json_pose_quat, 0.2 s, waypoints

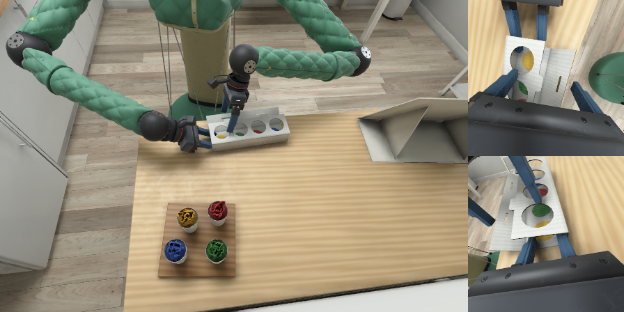R 665 242 16, -33 77 -55, 92 40 0, 40. L 590 273 53, 31 -15 -94, -90 -37 -24, 106. Camera 1150 371 724, -53 -6 -85, -19 98 5
{"right": {"position": [0.665, 0.242, 0.016], "rotation": [0.396, -0.483, -0.736, -0.261], "gripper": 0.040}, "left": {"position": [0.590, 0.273, 0.053], "rotation": [0.026, -0.809, 0.562, -0.172], "gripper": 0.106}}

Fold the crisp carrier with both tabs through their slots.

{"right": {"position": [0.663, 0.243, 0.001], "rotation": [0.386, -0.487, -0.741, -0.253]}, "left": {"position": [0.594, 0.275, 0.050], "rotation": [0.020, -0.810, 0.561, -0.169], "gripper": 0.088}}
